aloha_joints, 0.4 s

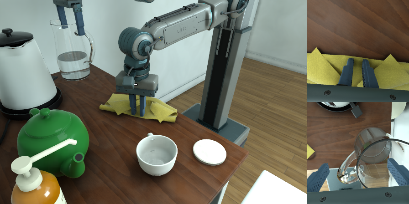R joints 33 -2 78 -2 -111 0, 656 -221 198, 0 0 -100, 0 -100 0, 110. L joints 32 -11 49 -10 -80 38, 653 111 14, 1 0 -100, 51 -86 0, 16. Torso joints 931. Camera 982 500 392, -59 -58 -56, -71 71 1
[0.556, -0.194, 0.848, -0.168, -1.404, 0.671, 0.14, 0.575, -0.040, 1.361, -0.036, -1.935, 0.008, 1.00, 0.931]

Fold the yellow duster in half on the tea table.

[0.477, -0.181, 0.969, -0.161, -1.452, 0.319, 0.14, 0.577, -0.040, 1.358, -0.037, -1.934, 0.008, 1.00, 0.931]
